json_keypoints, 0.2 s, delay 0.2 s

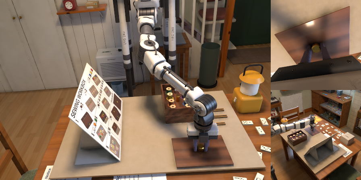R 896 162 49, 0 0 -100, 9 100 0, 30. Base. Camera 1531 -43 789, -83 -5 -56, 1 100 -9
{"arm": {"points": [896.2, 162.1, 169.3, 894.0, 137.2, 49.3, 898.6, 187.3, 49.4]}, "base": [0.0, 0.0, 0.000]}

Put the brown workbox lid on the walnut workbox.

{"arm": {"points": [895.7, 162.1, 182.4, 894.9, 152.2, 62.3, 896.6, 172.3, 62.4]}}
